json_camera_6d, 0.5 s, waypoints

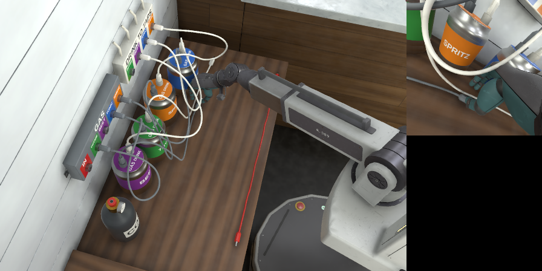R -20 -145 1620, -16 54 83, -90 -42 10, 27, tips 15 27 122, 23 68 123, 6 69 123, -9 31 78, -18 32 70. Base. Camera 2155, 0 -49 -87
{"arm": {"position": [-0.020, -0.145, 1.620], "rotation": [-0.407, 0.730, -0.549, -0.900, -0.424, 0.103], "gripper": 0.027, "thumb": [0.015, 0.027, 0.122], "index": [0.023, 0.068, 0.123], "middle": [0.006, 0.069, 0.123], "ring": [-0.009, 0.031, 0.078], "little": [-0.018, 0.032, 0.070]}, "base": [0.000, 0.000, 0.000]}

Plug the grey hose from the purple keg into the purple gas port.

{"arm": {"position": [-0.014, -0.124, 1.647], "rotation": [-0.364, 0.716, -0.596, -0.924, -0.358, 0.134], "gripper": 0.027, "thumb": [0.015, 0.027, 0.122], "index": [0.023, 0.069, 0.123], "middle": [0.006, 0.069, 0.123], "ring": [-0.009, 0.031, 0.077], "little": [-0.018, 0.033, 0.071]}, "base": [0.000, 0.000, 0.000]}
